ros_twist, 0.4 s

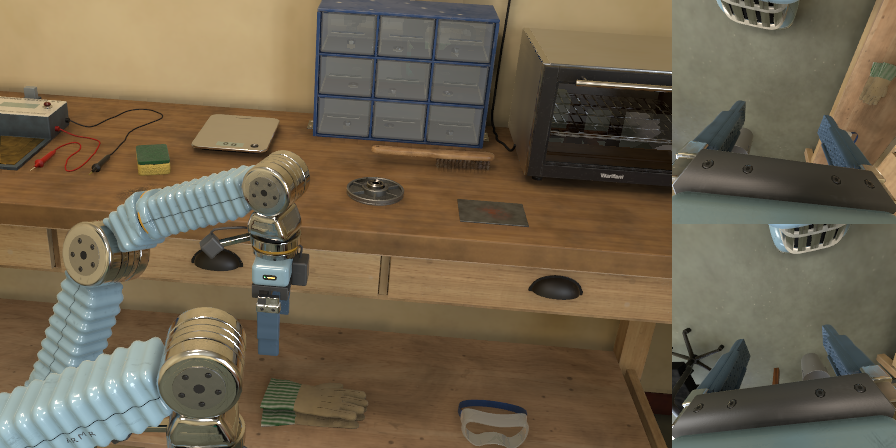R 424 -203 886, 0 0 -100, 0 100 0, 94. L 425 203 875, 0 0 -100, 0 100 0, 94. Camera 563 -741 1520, -5 89 -45, 100 8 5

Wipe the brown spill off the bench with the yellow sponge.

right_twist: {linear: {x: -0.001, y: -0.001, z: 0.092}, angular: {x: 0.00, y: 0.00, z: 0.00}}
right_gripper: {position: 0.094}
left_twist: {linear: {x: 0.000, y: -0.001, z: 0.093}, angular: {x: 0.00, y: 0.00, z: 0.00}}
left_gripper: {position: 0.094}
